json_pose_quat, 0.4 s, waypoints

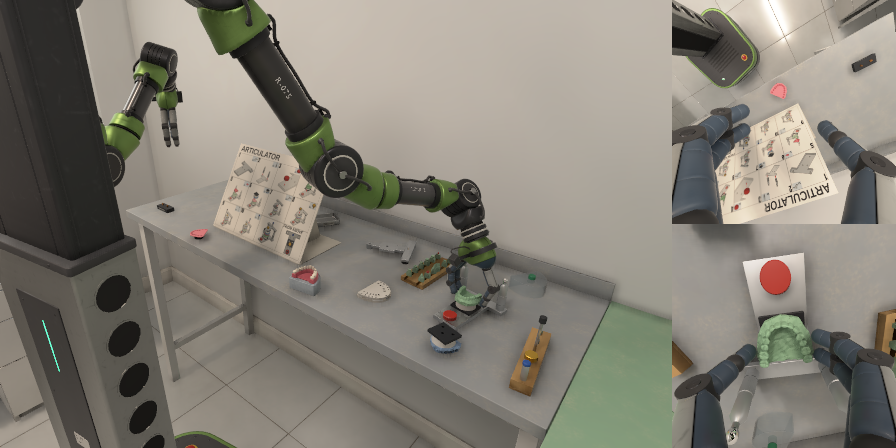R 465 -588 50, 0 2 -100, 40 92 2, 61, tips 0 -39 145, 12 37 147, -12 40 147. L 427 317 332, 0 1 -100, 71 71 0, 74, tips 0 46 146, 12 -45 147, -12 -45 147. Base. Camera -476 -740 639, 80 44 -41, 49 -87 0
{"right": {"position": [0.465, -0.588, 0.050], "rotation": [0.002, -0.204, -0.979, -0.011], "gripper": 0.061, "thumb": [0.000, -0.039, 0.145], "index": [0.012, 0.037, 0.147], "middle": [-0.012, 0.040, 0.147]}, "left": {"position": [0.427, 0.317, 0.332], "rotation": [0.001, -0.381, -0.924, -0.003], "gripper": 0.074, "thumb": [0.000, 0.046, 0.146], "index": [0.012, -0.045, 0.147], "middle": [-0.012, -0.045, 0.147]}, "base": [0.000, 0.000, 0.000]}

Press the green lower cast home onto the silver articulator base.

{"right": {"position": [0.464, -0.586, 0.074], "rotation": [0.001, -0.204, -0.979, 0.003], "gripper": 0.069, "thumb": [0.000, -0.044, 0.145], "index": [0.012, 0.042, 0.147], "middle": [-0.012, 0.042, 0.147]}, "left": {"position": [0.427, 0.318, 0.333], "rotation": [0.000, -0.381, -0.924, -0.002], "thumb": [0.000, 0.046, 0.145]}}
